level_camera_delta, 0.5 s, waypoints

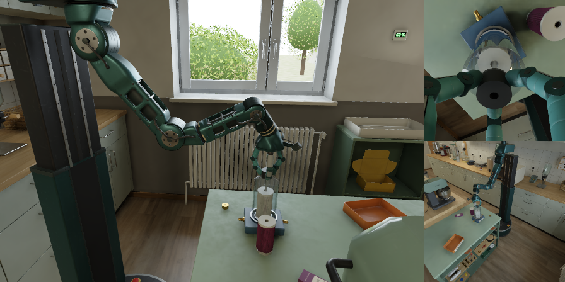R 193 419 798, 0 100 0, -92 0 -40, 31, tips 0 -24 151, 20 12 151, -21 12 151. Base. Camera 640, 0 35 94, 100 0 0

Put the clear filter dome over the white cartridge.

R500527500500500500485t500518491i477486485m524485485 B500500500
